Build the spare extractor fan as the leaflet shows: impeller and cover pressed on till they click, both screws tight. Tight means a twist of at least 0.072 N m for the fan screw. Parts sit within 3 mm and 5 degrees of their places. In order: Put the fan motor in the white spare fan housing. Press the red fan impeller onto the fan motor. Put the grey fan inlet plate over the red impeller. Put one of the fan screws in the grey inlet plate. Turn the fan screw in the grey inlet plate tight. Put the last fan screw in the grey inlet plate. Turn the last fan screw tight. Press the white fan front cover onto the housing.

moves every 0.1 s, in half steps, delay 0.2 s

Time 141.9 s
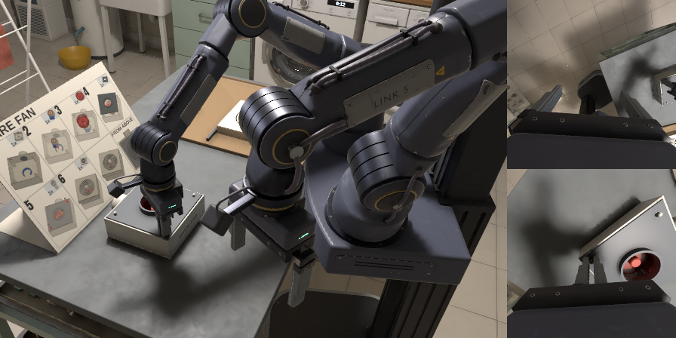C538 R459686429500600500462500593008e500581476 L511626351500600500436500577110e580541378

R502498502500614500500
R502498502500616500500e516494472
R502498502500614500500
R502498502500616500500
R502498502500614500500
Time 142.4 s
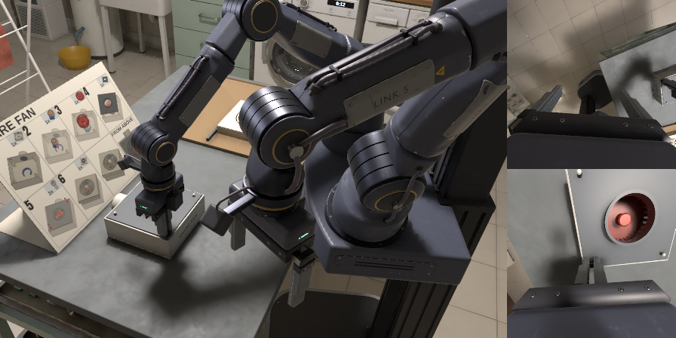C538 R459686429500600500559500581008e505578469 L511626351500600500436500577110e580541378

R502498502500616500500
R502498502502616500500
R502498500502616500500
R502498500500612500500
R502498502500604500500
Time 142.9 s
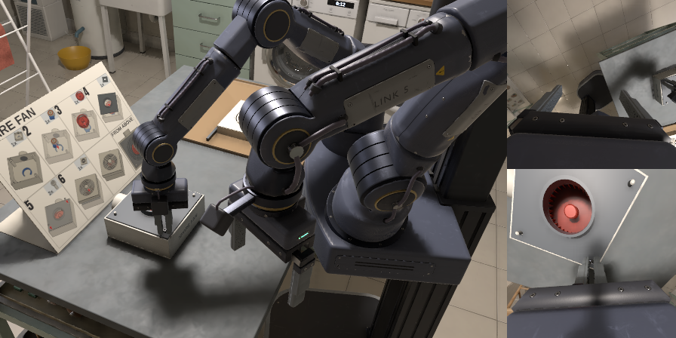C538 R459686429500600500600500501008e510578462 L511626351500600500436500577110e580541378

R502498502500572500500
Re502500496
hold
hold
R502498502500500502510
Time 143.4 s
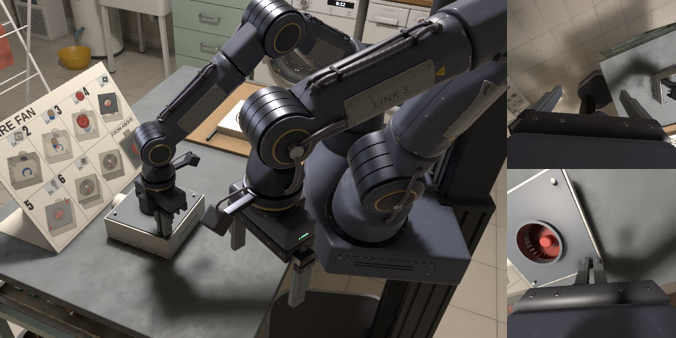C538 R459687429500600500576500436008e514578456 L511625351500600500436500577110e580541378

R502498502500500500508
hold
hold
R502498502500492502500
R502498502500454502500
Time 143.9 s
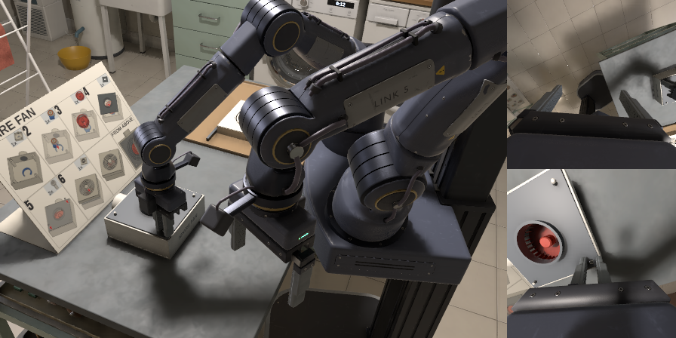C538 R459686429501600500576499435018e513578457 L511626351500600500436500577110e580540378

R502498502500412500500
R500500502500392500500
R502500502500386500500
R502498502500386500500
R502498502500384500500
